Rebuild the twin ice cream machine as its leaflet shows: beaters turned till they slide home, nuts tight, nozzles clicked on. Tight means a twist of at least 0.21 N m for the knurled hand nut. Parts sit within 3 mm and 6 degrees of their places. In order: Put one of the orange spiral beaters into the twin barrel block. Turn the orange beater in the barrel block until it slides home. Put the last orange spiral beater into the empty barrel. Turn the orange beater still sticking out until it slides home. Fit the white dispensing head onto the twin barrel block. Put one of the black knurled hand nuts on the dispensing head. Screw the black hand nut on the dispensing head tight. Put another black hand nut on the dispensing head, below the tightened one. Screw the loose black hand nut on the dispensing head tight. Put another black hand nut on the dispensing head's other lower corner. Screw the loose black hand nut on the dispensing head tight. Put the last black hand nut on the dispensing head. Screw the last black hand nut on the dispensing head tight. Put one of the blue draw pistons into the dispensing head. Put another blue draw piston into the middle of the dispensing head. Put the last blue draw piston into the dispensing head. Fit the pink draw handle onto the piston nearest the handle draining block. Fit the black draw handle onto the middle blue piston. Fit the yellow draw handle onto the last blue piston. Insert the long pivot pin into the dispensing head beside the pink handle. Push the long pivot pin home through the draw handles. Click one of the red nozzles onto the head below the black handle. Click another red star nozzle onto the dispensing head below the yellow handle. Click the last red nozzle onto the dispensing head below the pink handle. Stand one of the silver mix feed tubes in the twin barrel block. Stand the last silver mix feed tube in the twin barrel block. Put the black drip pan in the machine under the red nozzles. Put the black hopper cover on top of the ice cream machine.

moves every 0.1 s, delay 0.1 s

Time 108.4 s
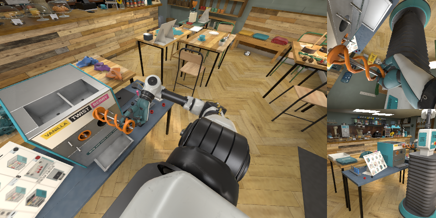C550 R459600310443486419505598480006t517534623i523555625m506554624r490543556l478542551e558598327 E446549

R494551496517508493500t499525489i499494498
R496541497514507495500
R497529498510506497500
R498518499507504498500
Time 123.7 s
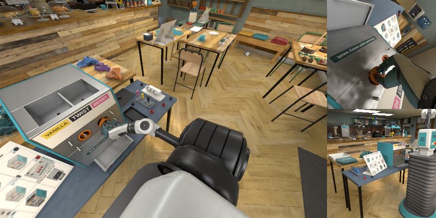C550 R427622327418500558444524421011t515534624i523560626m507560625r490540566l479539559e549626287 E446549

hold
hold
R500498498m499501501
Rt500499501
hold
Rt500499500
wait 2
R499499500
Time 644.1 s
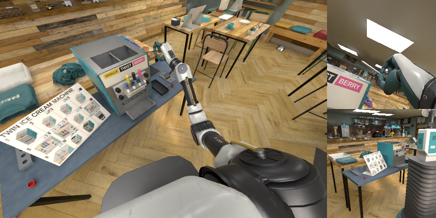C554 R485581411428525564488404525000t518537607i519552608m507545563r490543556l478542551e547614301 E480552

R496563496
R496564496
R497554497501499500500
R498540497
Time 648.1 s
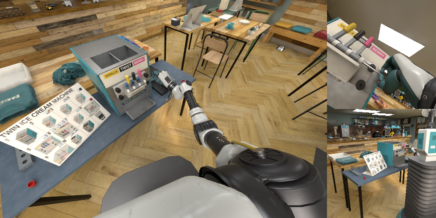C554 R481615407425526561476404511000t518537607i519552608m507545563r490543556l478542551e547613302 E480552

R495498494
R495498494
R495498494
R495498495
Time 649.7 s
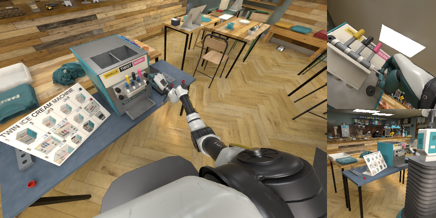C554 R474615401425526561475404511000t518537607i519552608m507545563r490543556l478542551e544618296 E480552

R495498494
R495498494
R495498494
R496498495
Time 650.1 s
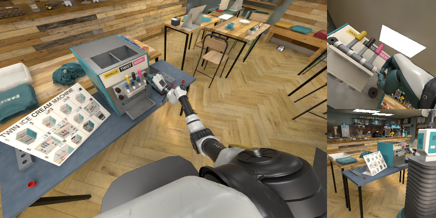C554 R472615399425526561476404511000t518537607i519552608m507545563r490543556l478542551e543619295 E480552

hold
hold
R499498498
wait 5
Rt500506497i501494496
Rt500501500i500499500
Rt500498500i500502500
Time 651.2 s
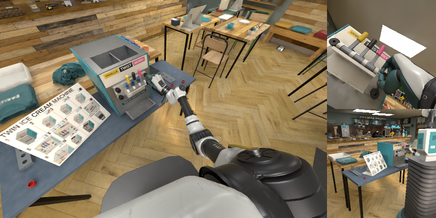C554 R471615398425526561476404511000t517537607i519552608m507545563r490543556l478542551e543619294 E480552

Rt500496500i499504500
Rt500491499i498514499m500500502r500499502l500499501
Rt499485499i498515499m500498506r500500504l501497503
Rt500492499m500498507r500499505l501498505
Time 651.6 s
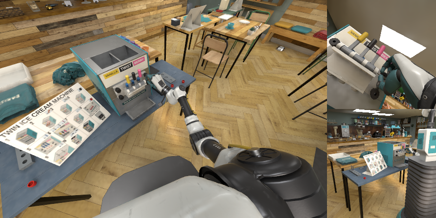C554 R471615398425526561476404511008t517530607i518561608m507545564r490542557l478541551e543619294 E480552

Rt500498500m500499508r500497505l501499503
Rr500497504l501500502
Rm500500504r500498503l500500502
Rr500500502l500500502
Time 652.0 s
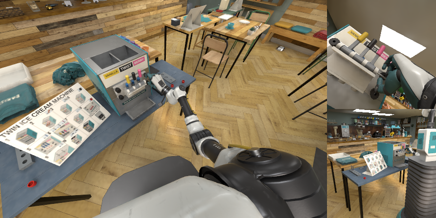C554 R471615398425526561476404511016t517525607i517569608m507543573r490540563l479539556e543619294 E480552

Rr500500502
Rl501500502
Rr500501501
hold
R500498499l500500501
R504498502
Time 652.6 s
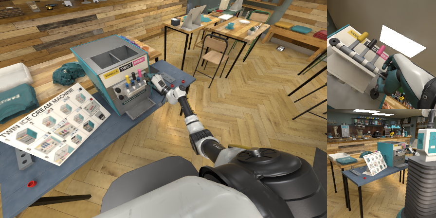C554 R471615398425526561476404511016t517525607i517569608m507543574r490540566l479539559e543619294 E480552

R508498506
R514498512
R518499515
R520499517
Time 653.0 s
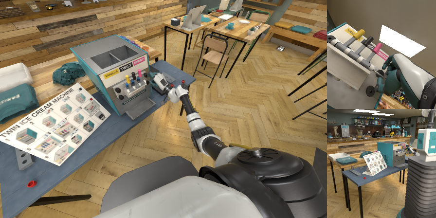C554 R476615403425526561476404511016t517525607i517569608m507543574r490541566l479539559e545616299 E480552

R520499518
R520498519
R521499520
R520499520
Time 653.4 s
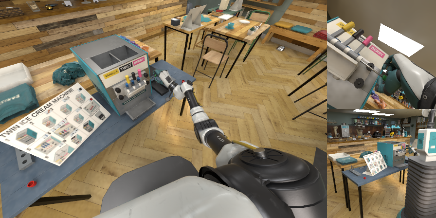C554 R485615411425526561476404511016t517525607i517569608m507543574r490541566l479539559e548610306 E480552

R518499519
R512499515
R505499510
hold
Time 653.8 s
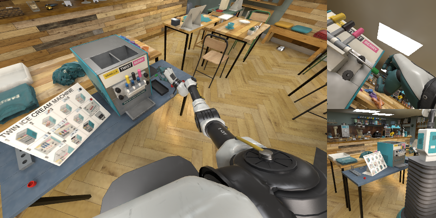C554 R490615417425526561476404511016t517525607i517569608m507543574r490541566l479539559e547601314 E480552

R499498500
hold
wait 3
Rt500505500i500495500
hold
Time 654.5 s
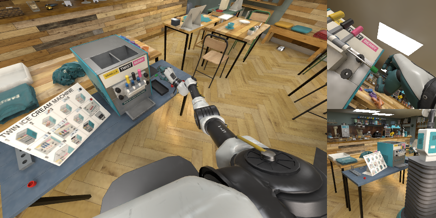C554 R490616418425526561476404511015t517525607i517569608m507543574r490541566l479539559e546600315 E480552

Ri500495500
Ri501495500
Rt500501500i501495500
Rt500502500i501495500
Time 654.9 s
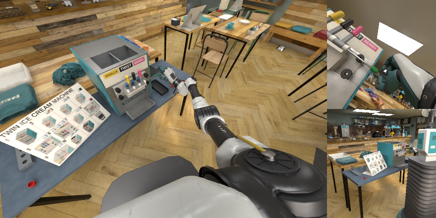C554 R490616418425526561475404511007t517530607i518562608m507543574r490541566l479539559e546600315 E480552

Rt500503500i500495500
Rt500504500i500497500
Rt500504500
Rt500503500
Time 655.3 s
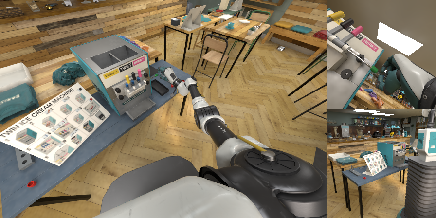C554 R490616418425526561475404511001t517534607i518557608m507543574r490541566l479539559e546600315 E480552

Rt500503500
Rt500500499i500497499
Rt500502499i500499500
Rt500501499i500498499
Rt500501500i500501500
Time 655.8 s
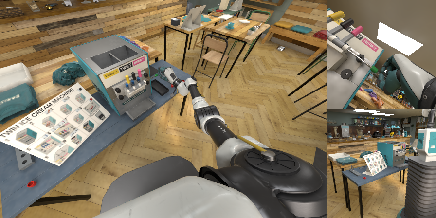C554 R490616418425526561476404511000t517537606i519556607m507543574r490541566l479539559e546600315 E480552

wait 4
R500497498
hold
hold
hold
R499498497
R498498497
R497498496
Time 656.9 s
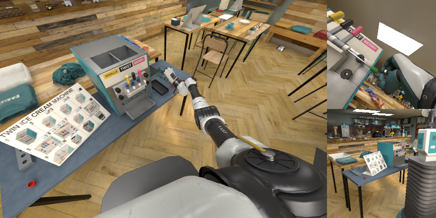C554 R490616418425526561475404511000t517537606i519556607m507543574r490541566l479539559e547601314 E480552

R496497495
R495497494
R495498493
R495498494
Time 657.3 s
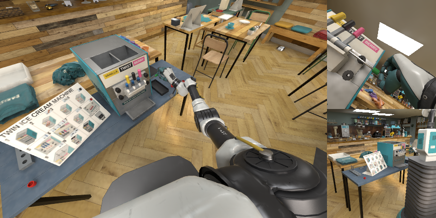C554 R488615416425526561475404511000t517537606i519556607m507543574r490541566l479539559e547603312 E480552

R495498494
R495498494
R494498494
R495497494
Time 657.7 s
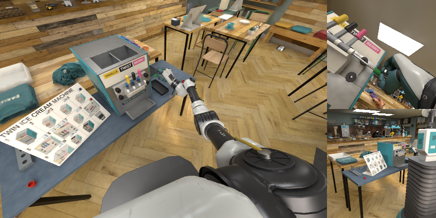C554 R487615415425526561475404511000t517538606i519556607m507543574r490541566l479539559e547605310 E480552

R495498494
R495498494
R495498494
R495498494
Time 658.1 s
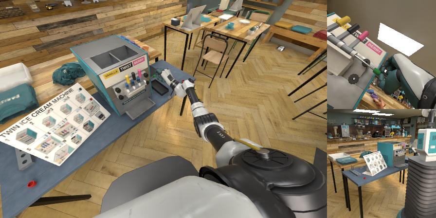C554 R485615413425526561476404511000t517538606i519556607m507543574r490541566l479539559e547607308 E480552

R495498494
R495498494
R495498494
R495498495
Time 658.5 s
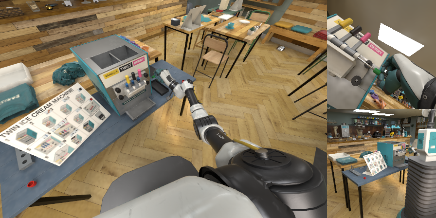C554 R483615411425526561475404511000t517538606i519556607m507543574r490541566l479539559e546609307 E480552

R495498494
R495498494
R495498494
R494498495
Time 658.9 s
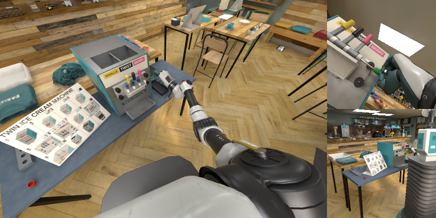C554 R481615409425526561475404511000t517538606i519556608m507543574r490541566l479539559e546611305 E480552

R495498494
R495498494
R495498494
R495498495
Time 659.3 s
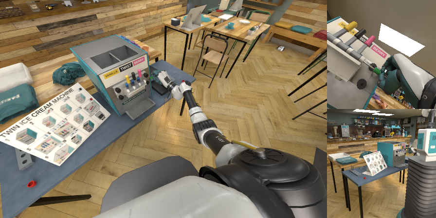C554 R480615408425526561475404511000t517538606i519556608m507543574r490541566l479539559e546612303 E480552

R495498495
R495498494
R495498494
R495498494
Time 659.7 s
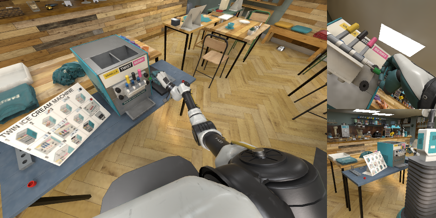C554 R478615406425526561475404511000t517538606i519556607m507543574r490541566l479539559e545614302 E480552

R495498495
R495498494
R495498494
R495498494
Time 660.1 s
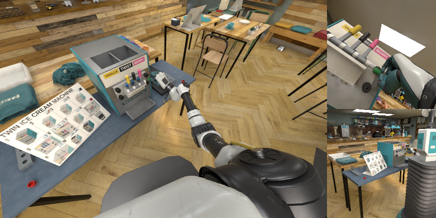C554 R476615404425526561476404511000t517538606i519556607m507543574r490541566l479539559e545615300 E480552

R495498495
R495499495
R495498495
R495498494
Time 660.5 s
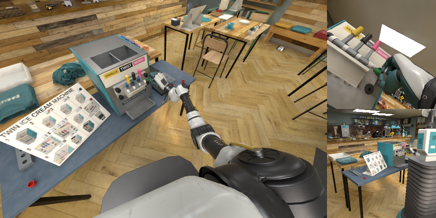C554 R474615403425526561475404511000t517538606i519556608m507543574r490541566l479539559e544616299 E480552

R495498494
R495498494
R495498494
R495498495
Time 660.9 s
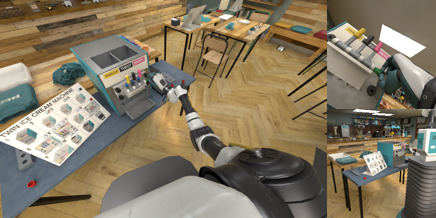C554 R473615401425526561476404511000t517538606i519556608m507543574r490541566l479539559e543617297 E480552

R496499496
R496498496
Ri500499500
R497498497
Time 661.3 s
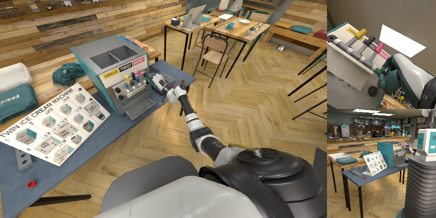C554 R472615400425526561475404511000t516537606i518557608m507543574r490541566l479539559e542618296 E480552

Rt502500500
Rt503501501
R498498498
R503498500
R509497501t504500501i500498500
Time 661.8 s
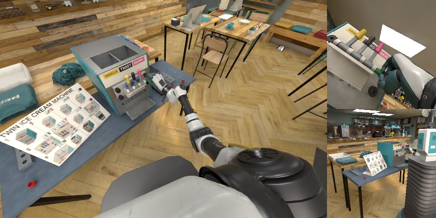C554 R472615401425526561475404511000t517538607i518557608m507543574r490541566l479539559e543617297 E480552

R517494497t503500500
R523492491t500500499
R523492489t498500499i500500499
R517493491i500501500
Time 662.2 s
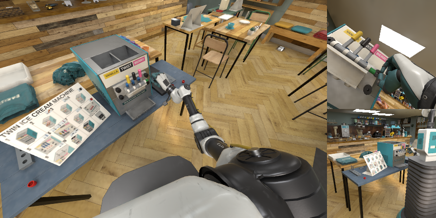C554 R481613399425526561475404511000t519538606i519555608m507543574r490541566l479539559e551618294 E480552

R508495494i500501500
hold
hold
hold
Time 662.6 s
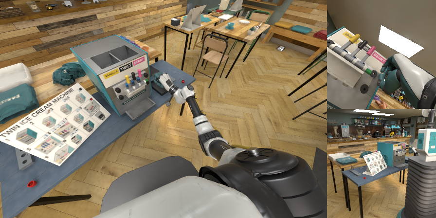C554 R483613398425526561475404511000t518538606i519556608m507543574r490541566l479539559e553619293 E480552

hold
R500498499
Rt500496505i499505506
Rt500486514i496520516
Rt501469518i496538516
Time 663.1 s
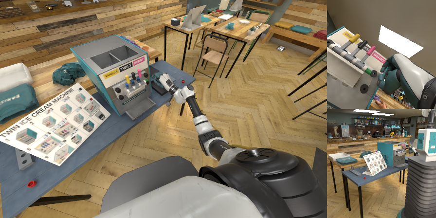C554 R483613398425526561476404511005t518533613i517564617m507543574r490541566l479539559e553618293 E480552

Rt499459511i498538508
Rt498468504i500528500
Rt498482499i501513498
Rt498492498
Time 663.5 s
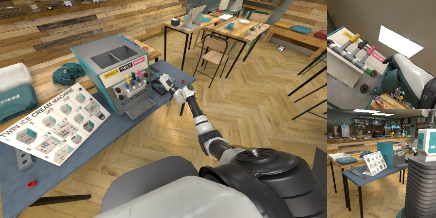C554 R483613398425526561475404511067t516492624i515605624m507543574r490541566l479539559e553618293 E480552

Rt499496499
R500498498501500499500t499507501i500495502
R503498499503499495500t500516501i500489502
R508498500506497490500i500489501
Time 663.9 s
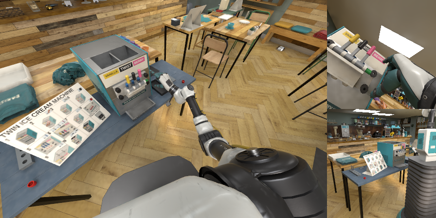C554 R483613398425527561473404510060t515497625i515600625m507543574r490541566l479539559e553618293 E480552

R513498500509495483500t500510500i500488500
R518498500511494478500t500512500i500490500
R519498500513493475500t500514500i500488500
R520498501513493475500i500489500
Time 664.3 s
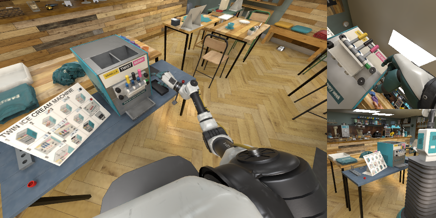C554 R490613398430538560448415493036t515513625i515585626m507543574r490541566l479539559e559615297 E480552

R519498501513493475500t500503500i500490500
R519498500513494475500t500501500i500495500
R519498500513494474500t500502500i500496500
R519499500513493475500t500504499i500495499
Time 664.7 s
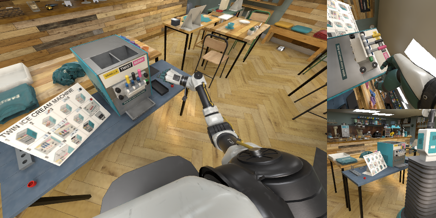C554 R498614399440550562424440474026t515518625i515575626m507543574r490541566l479539559e563611300 E480552

R519498500513493475500t500501500i500499500
R518499500513493475500
R518499500513493475500t500499500
R517499500513494476500
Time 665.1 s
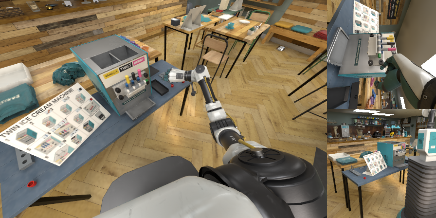C554 R506614400452557567413475458025t515519624i515574626m507543574r490541566l479539559e564607304 E480552

R515499499511495480500
R510499499508496485500
R506498499504498491500
hold
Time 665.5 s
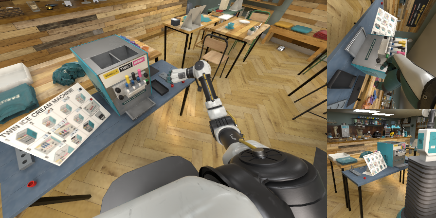C554 R511615400461558571413500452025t515519624i515574626m507543574r490541566l479539559e563606305 E480552

hold
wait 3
R498499499
hold
hold
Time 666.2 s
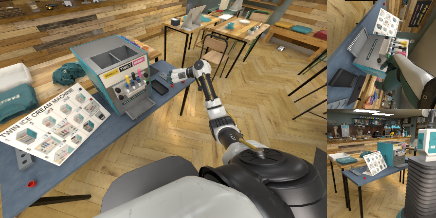C554 R511615400461558571412500452025t515519624i515574626m507543574r490541566l479539559e563607305 E480552

hold
B501499500
B505495500
R500499499 B514488500
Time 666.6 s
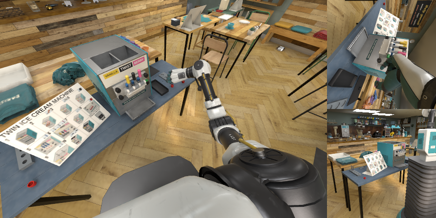C553 R511615401461558571412501452025t515519624i515574626m507543574r490541566l479539559e564607306 E480552

B524479501
B533471501
B539466501
B542464501
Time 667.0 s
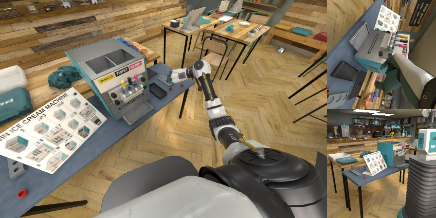C553 R512615401461558571412500452025t515519624i515574626m507543574r490541566l479539559e563606306 E480552

B542464501
B539465500
B533470500
B526478501
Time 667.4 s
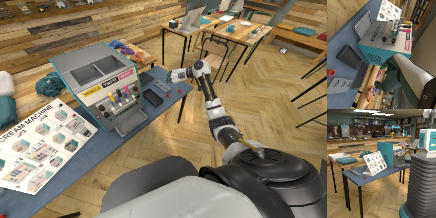C554 R511616399461559571412500452025t515519624i515574626m507543574r490541566l479539559e563607303 E480552

B517486501
hold
hold
hold
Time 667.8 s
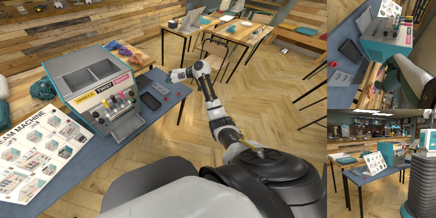C554 R511615399461558571412500452025t515519624i515574626m507543574r490541566l479539559e563607303 E480552

hold
hold
hold
hold
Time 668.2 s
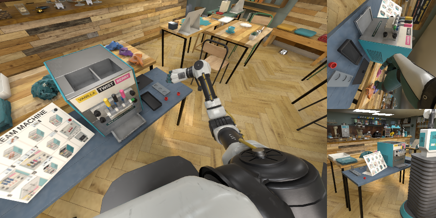C554 R511615400461558571412500452025t515519624i515574626m507543574r490541566l479539559e563606305 E480552

hold
hold
hold
hold
